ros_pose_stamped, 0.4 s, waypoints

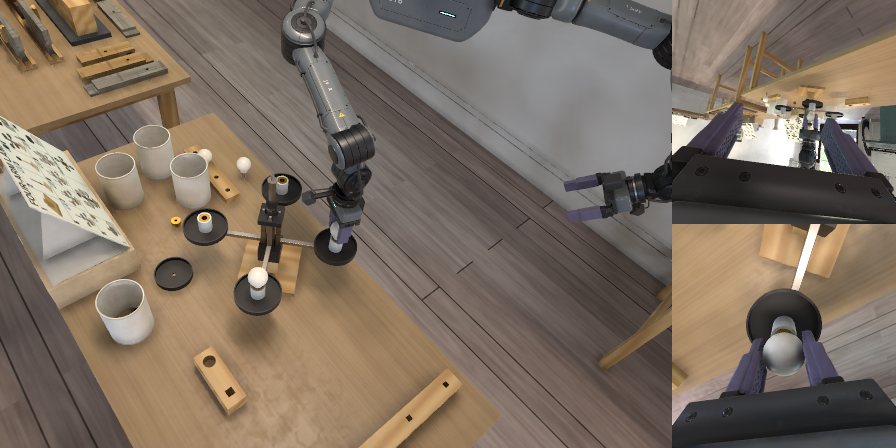R 547 -9 217, 0 0 -100, -75 -66 0, 44. L 312 499 349, 7 -78 -62, 100 9 0, 94. Base. Camera 1275 128 1145, -62 -13 -77, -34 93 12
right_pose: {position: {x: 0.5471, y: -0.0086, z: 0.2173}, orientation: {x: 0.911, y: -0.412, z: 0.001, w: 0.002}}
right_gripper: {position: 0.0437}
left_pose: {position: {x: 0.3123, y: 0.4986, z: 0.3494}, orientation: {x: 0.608, y: 0.664, z: -0.294, w: 0.321}}
left_gripper: {position: 0.0938}
base: {forward: 0.0000, left: 0.0000, turn_left: 0.000}

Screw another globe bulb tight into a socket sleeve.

right_pose: {position: {x: 0.5471, y: -0.0086, z: 0.2177}, orientation: {x: 0.652, y: -0.758, z: 0.002, w: 0.003}}
right_gripper: {position: 0.0412}
left_pose: {position: {x: 0.3124, y: 0.4984, z: 0.3493}, orientation: {x: 0.608, y: 0.664, z: -0.294, w: 0.321}}
left_gripper: {position: 0.0940}
base: {forward: 0.0001, left: 0.0000, turn_left: 0.000}
